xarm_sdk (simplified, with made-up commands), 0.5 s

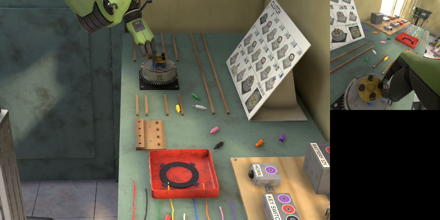R 345 -501 106, 12 -27 -95, -93 -37 -1, 2, tips 7 34 123, 16 59 126, 6 43 72, -10 41 64. Base. Camera -1148 -604 814, 85 3 -53, 5 -100 3
arm.set_servo_cartesian([345.4, -501.4, 106.1, -179.4, -17.3, -68.6])
arm.set_gripper_position(14)
arm.move_thumb(6.8, 34.4, 123.2)
arm.move_index(16.0, 58.7, 125.9)
arm.move_middle(6.0, 43.2, 71.6)
arm.move_ring(-9.8, 40.6, 63.6)
base.move(0.0, 0.0, 0.0)

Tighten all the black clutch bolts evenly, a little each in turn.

arm.set_servo_cartesian([347.0, -507.7, 106.9, -179.7, -16.8, -67.0])
arm.set_gripper_position(61)
arm.move_thumb(23.3, 30.7, 124.4)
arm.move_index(15.0, 62.9, 125.3)
arm.move_middle(6.0, 43.2, 74.0)
arm.move_ring(-9.8, 40.6, 65.9)
